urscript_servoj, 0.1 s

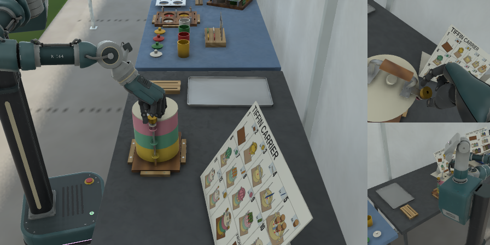R joints 96 110 -103 111 66 -51 34, 384 -534 200, 0 0 -100, 91 -40 -1, 8, tips -2 30 125, 31 61 126, 6 45 69, -10 42 61, -21 41 56. Torso joints 771. Base. Camera 250 -1507 867, 18 80 -58, 97 -23 -1
servoj([1.6677, 1.9158, -1.8037, 1.9406, 1.1433, -0.8883, 0.5905])
rq_move(233)
set_thumb([-0.002, 0.030, 0.125])
set_index([0.031, 0.061, 0.126])
set_middle([0.006, 0.045, 0.069])
set_ring([-0.010, 0.042, 0.061])
set_little([-0.021, 0.041, 0.056])
set_torso([0.771])
set_base([0.000, 0.000, 0.0000])

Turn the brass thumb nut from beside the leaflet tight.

rq_move(255)
set_thumb([0.007, 0.043, 0.123])
set_index([0.025, 0.049, 0.122])
set_little([-0.022, 0.041, 0.055])
set_base([0.000, 0.000, -0.0005])
